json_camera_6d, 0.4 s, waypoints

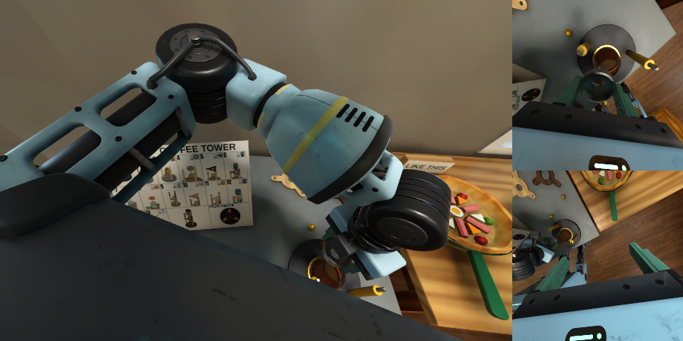R 431 33 87, 0 62 78, 94 27 -22, 110. L 175 173 366, -1 62 78, 36 73 -58, 57. Base. Head 20 52. Camera 1357, 0 -62 -78
{"right": {"position": [0.431, 0.033, 0.087], "rotation": [0.345, -0.736, 0.583, 0.939, 0.269, -0.215], "gripper": 0.110}, "left": {"position": [0.175, 0.173, 0.366], "rotation": [0.933, -0.276, 0.231, 0.360, 0.735, -0.575], "gripper": 0.057}, "base": [0.000, 0.000, 0.000], "head": [0.352, 0.901]}

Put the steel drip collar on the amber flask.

{"right": {"position": [0.431, 0.033, 0.088], "rotation": [0.345, -0.736, 0.583, 0.939, 0.270, -0.215], "gripper": 0.110}, "left": {"position": [0.192, 0.215, 0.387], "rotation": [0.913, -0.318, 0.254, 0.407, 0.717, -0.566], "gripper": 0.054}, "base": [0.000, 0.000, 0.000], "head": [0.352, 0.901]}
